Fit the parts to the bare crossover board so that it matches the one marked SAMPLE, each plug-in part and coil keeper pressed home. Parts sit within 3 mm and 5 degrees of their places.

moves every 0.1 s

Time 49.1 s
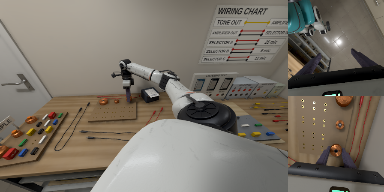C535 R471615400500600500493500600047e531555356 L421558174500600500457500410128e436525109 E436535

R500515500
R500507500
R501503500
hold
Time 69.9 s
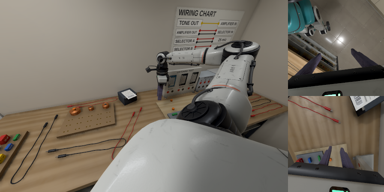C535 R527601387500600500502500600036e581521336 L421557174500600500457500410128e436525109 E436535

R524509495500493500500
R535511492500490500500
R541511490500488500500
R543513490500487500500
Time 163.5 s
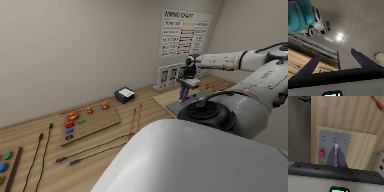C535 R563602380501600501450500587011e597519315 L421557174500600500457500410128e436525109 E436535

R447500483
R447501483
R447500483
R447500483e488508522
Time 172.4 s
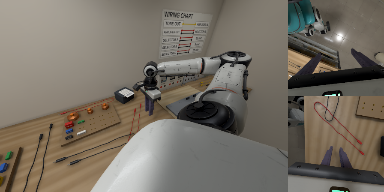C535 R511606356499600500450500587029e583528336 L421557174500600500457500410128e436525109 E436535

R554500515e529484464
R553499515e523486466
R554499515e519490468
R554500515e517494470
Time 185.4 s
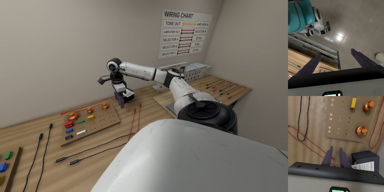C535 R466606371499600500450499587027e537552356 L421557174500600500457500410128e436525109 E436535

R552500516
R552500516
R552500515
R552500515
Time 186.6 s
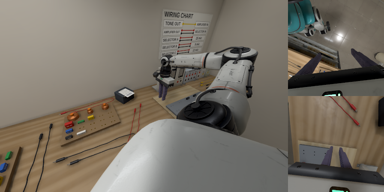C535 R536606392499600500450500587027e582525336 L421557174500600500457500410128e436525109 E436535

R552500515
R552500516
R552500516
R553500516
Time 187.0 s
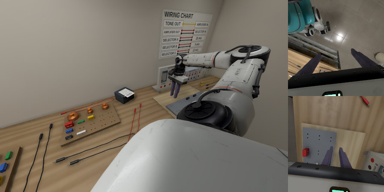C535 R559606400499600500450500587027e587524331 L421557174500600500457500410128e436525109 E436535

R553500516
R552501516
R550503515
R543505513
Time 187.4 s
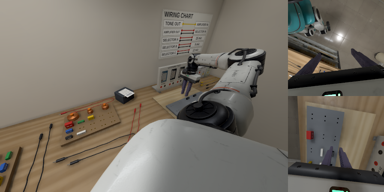C535 R582607406499600500450500587027e587526332 L421557174500600500457500410128e436525109 E436535

R534506510
R523507507
R513508505
R506506503
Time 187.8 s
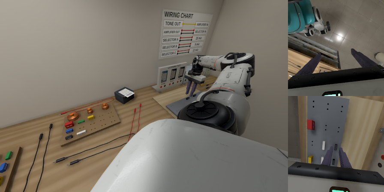C535 R590610409499600500450500587027e584530335 L421557174500600500457500410128e436525109 E436535

R502504501
R500502500
hold
hold
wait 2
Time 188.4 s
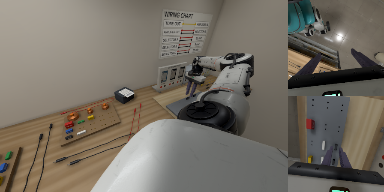C535 R591611409500600500450500587027e584530336 L421557174500600500457500410128e436525109 E436535

R500507500
R500514500
R500517500e500508501
R500516499e501508500
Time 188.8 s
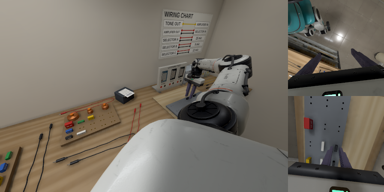C535 R591615409500600500450500587027e584532336 L421557174500600500457500410128e436525109 E436535

R500512500
R500506500
R500502500
hold
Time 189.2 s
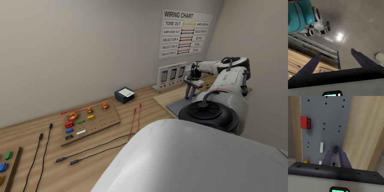C535 R591619409500600500450500587027e584533337 L421557174500600500457500410128e436525109 E436535

hold
R499500500500501500473
hold
R500500500
hold
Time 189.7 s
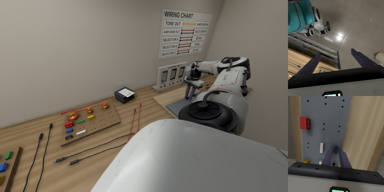C535 R591619409500600500451500587025e584533337 L421557174500600500457500410128e436525109 E436535

hold
hold
hold
hold
R500493500
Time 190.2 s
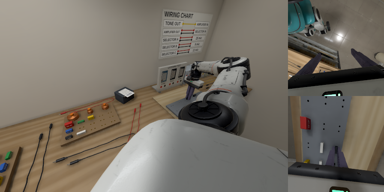C535 R591618409500600500451500587011e584533337 L421557174500600500457500410128e436525109 E436535

R499485500
R495476498
R489469495
R475471490
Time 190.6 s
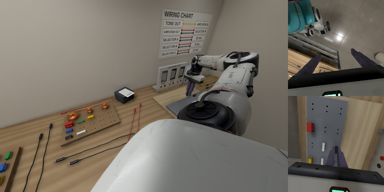C535 R587607408500600500451500587011e586529334 L421557174500600500457500410128e436525109 E436535

R461477486
R452487483
R450495482e504493493
R449499482e502497497
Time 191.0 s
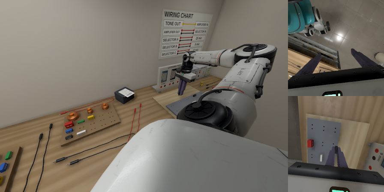C535 R566602400500600500451500587011e588522329 L421557174500600500457500410128e436525109 E436535

R449500482e499497500
R449501481e496497503
R449501481e494500506
R449500482e492503510
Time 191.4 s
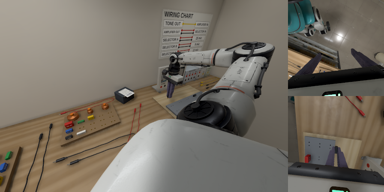C535 R543602392500600500451500587011e587521331 L421557174500600500457500410128e436525109 E436535

R450500482500499500500e490504512
R450500482e488507514
R449500482
R449500482
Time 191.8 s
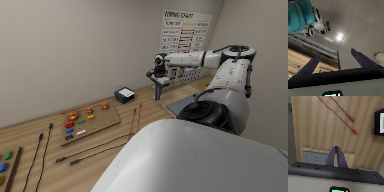C535 R521602384501600501450500587011e581524337 L421557174500600500457500410128e436525109 E436535

R449501482
R449500481
R450500481
R450500482
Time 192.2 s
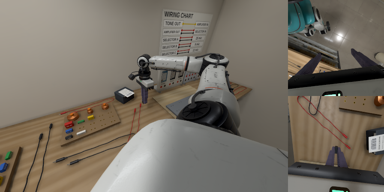C535 R499602375501600500450500587011e570533346 L421557174500600500457500410128e436525109 E436535

R449500482
R449500482
R449500482
R449500482e451525511
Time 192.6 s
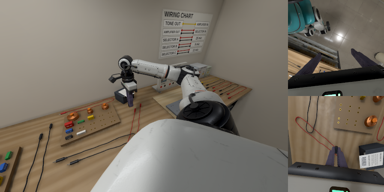C535 R476602367501600500450500587011e551548354 L421557174500600500457500410128e436525109 E436535

R449500482e449519507
R449500482e449517503
R450501482
R450501482500500501500e451505497
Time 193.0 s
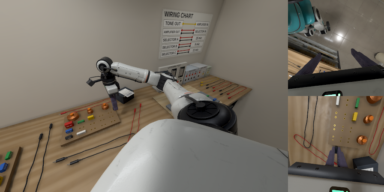C535 R454602359501600500450500587011e528555356 L421557174500600500457500410128e436525109 E436535

R449502482e455497495
R450505482e454496492
R452510483e457499489
R462516487
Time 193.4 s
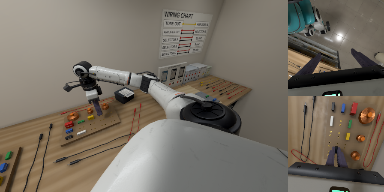C535 R433606351501600500450501587011e507555352 L421557174500600500457500410128e436525109 E436535

R474520491
R487519495
R495515498
R498509500
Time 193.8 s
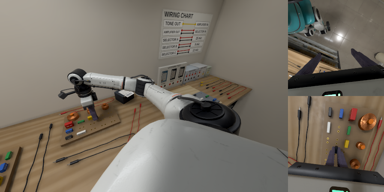C535 R427613349500600500450500587011e501557349 L421557174500600500457500410128e436525109 E436535

R499505500
hold
hold
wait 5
R492501495
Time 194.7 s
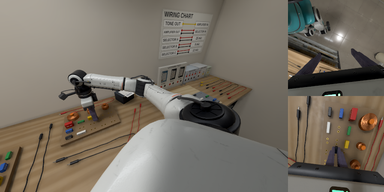C535 R427614349500600500450500587011e501558349 L421557174500600500457500410128e436525109 E436535

R484502490
R486503491
R492504496
R497504499
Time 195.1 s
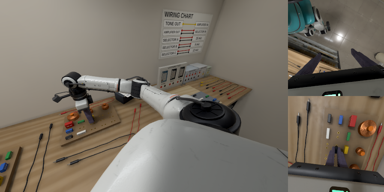C535 R422615346500600500450500587011e496558346 L421557174500600500457500410128e436525109 E436535

R499505500
R500505500
R500505500
R501506500
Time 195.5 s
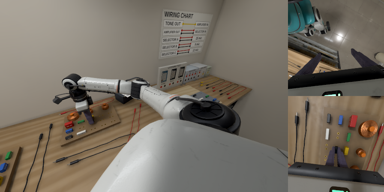C535 R421617346500600500450500587011e496559346 L421557174500600500457500410128e436525109 E436535

R500506500
R500504500
hold
hold
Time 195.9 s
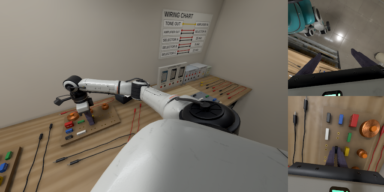C535 R422619346500600500450500587011e496560346 L421557174500600500457500410128e436525109 E436535

hold
R500504500
R500510500
R500514500
R500518500
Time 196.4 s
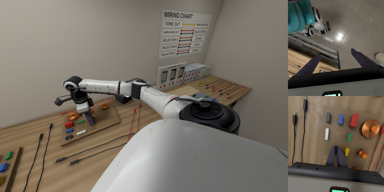C535 R421620346499600500450499587011e496560346 L421557174500600500457500410128e435525110 E436535

R501519500
hold
hold
R500508500
R500500500
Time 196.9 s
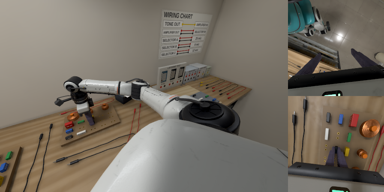C535 R421620346499600500450500587011e496560346 L421558174500600500457500410128e436525109 E436535

R500498499
hold
hold
hold
R500498499500500500510
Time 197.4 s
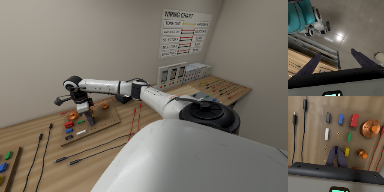C535 R422620346500600500450500587011e497560346 L421557174500600500457500410128e436525109 E436535

hold
hold
hold
hold
hold
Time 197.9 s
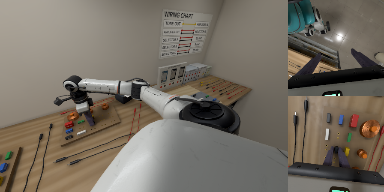C535 R421619345500600500450500587021e496560346 L421557174500600500457500410128e436525109 E436535

hold
R500494501
R501486501
R508477502
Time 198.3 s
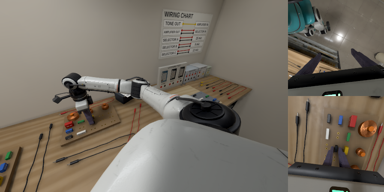C535 R422615346500600500450500587021e496559346 L421557174500600500457500410128e436525109 E436535

R518473504500500500508
R532477507
R545485510
R553493512
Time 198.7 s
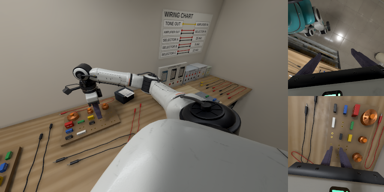C535 R438606349499600501450499587029e509555352 L421557174500600500457500410128e436525109 E436535

R554497513
R554500512
R554501512
R554501512
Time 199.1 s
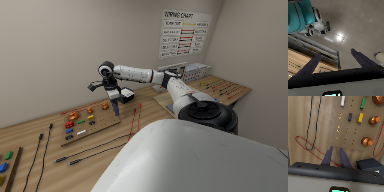C535 R462606355499600500450499587029e533552356 L421557174500600500457500410128e436525109 E436535

R554500512
R554500512
R553500512
R553500513
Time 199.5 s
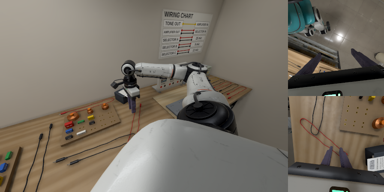C535 R485606361499600500450499587029e558543353 L421557174500600500457500410128e436525109 E436535

R553500513
R554500512500500499500
R554500512
R554500512e534478470
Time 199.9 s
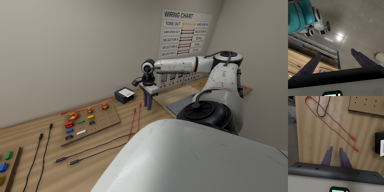C535 R509606366500600500450499587029e577530341 L421557174500600500457500410128e436525109 E436535

R553500512
R553500513
R553500513
R554500513
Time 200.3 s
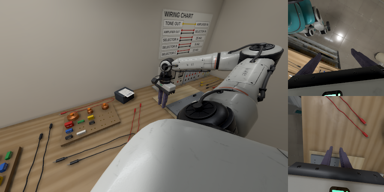C535 R533606372500600500450500587029e589522328 L421557174500600500457500410128e436525109 E436535

R554500512e517495475
R553500512
R553500512
R554500513
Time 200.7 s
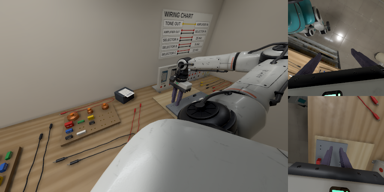C535 R556606378499600500450500587029e596520317 L421557174500600500457500410128e436525109 E436535

R554500513
R553500512e507505490
R553500512e506507493
R554500512e504507497
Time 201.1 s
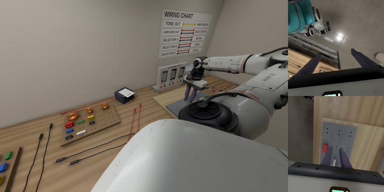C535 R580606383499600500450500587029e599522312 L421557174500600500457500410128e436525109 E436535

R554500513
R553500513
R553500512
R553501512
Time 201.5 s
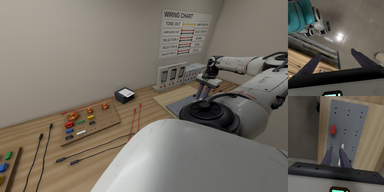C535 R604606389499600500450500587029e600526314 L421558174500600500457500410128e436525109 E436535

R551502512
R544505511
R534507509
R522508507
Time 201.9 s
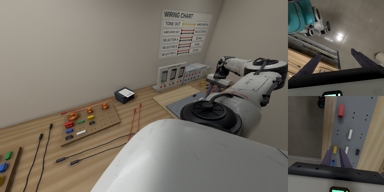C535 R622608393499600500450499587029e596532322 L421558174500600500457500410128e436525109 E436535

R513508504
R506506502
R502503501
R501502501
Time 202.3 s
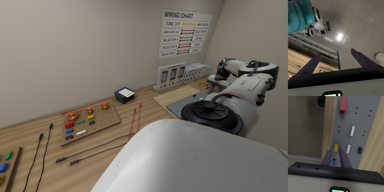C535 R624611394500600500450500587029e595535325 L421558174500600500457500410128e436525109 E436535

hold
hold
hold
hold
R500507500
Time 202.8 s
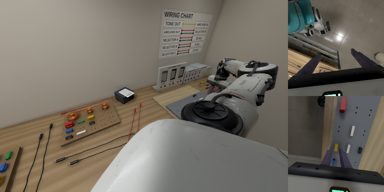C535 R624611394500600500450500587029e594535325 L421558174500600500457500410128e436525109 E436535

R499514500
R499517501
R499516501
R500511500
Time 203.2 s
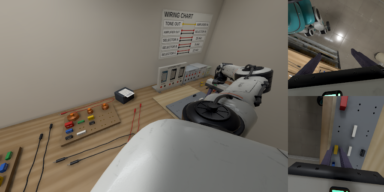C535 R624618394500600500450500587029e594538326 L421558174500600500457500410128e436525109 E436535

R500506500
hold
hold
R501500500500500500471
hold
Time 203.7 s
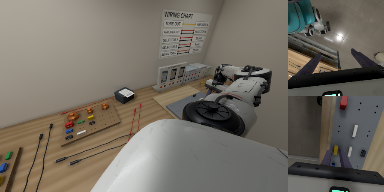C535 R624619394500600500450500587029e594539326 L421558174500600500457500410128e436525109 E436535

hold
hold
hold
hold
R500493500
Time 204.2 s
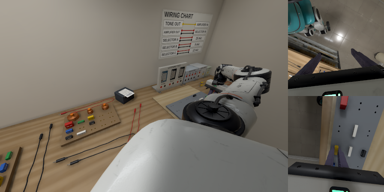C535 R624619394500600500450500587014e594539326 L421558174500600500457500410128e436525109 E436535

R499485499
R498474499500501500500
R494466498500502500500e504484493
R484463494500505500500
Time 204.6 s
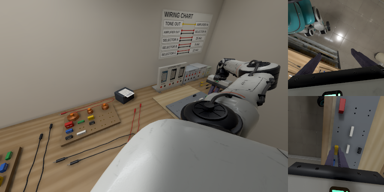C535 R623608394500600500451500587014e595533324 L421558174500600500457500410128e436525109 E436535

R474464490500508500500
R464474487500510501500
R456487485500512501500
R455496484499513501500
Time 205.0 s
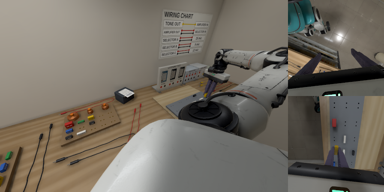C535 R608597388501600501465500594014e599522313 L421557174500600500457500410128e436525109 E436535

R457500484499513501500
R465501488500510501500
R476500491500507501500
R487500496
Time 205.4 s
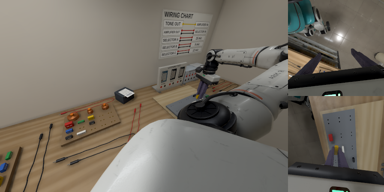C535 R593597382501600500480500598014e600517308 L421557174500600500457500410128e436525109 E436535

R496501499
hold
hold
hold
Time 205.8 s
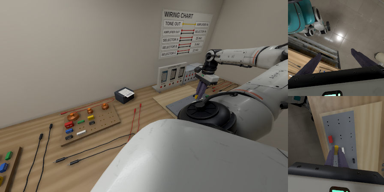C535 R592597382500600500480500598014e600517308 L421557174500600500457500410128e436525109 E436535

B500500506
B500500516
B500500527
R499500500 L500500499 B500500538
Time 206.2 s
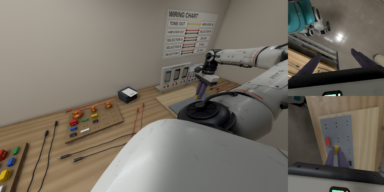C535 R592597382500600500480500598014e600517308 L421557174500600500457500410128e436525109 E436535

B500500548
R499500500 B500500557
R499499500 B500500564
B500500569
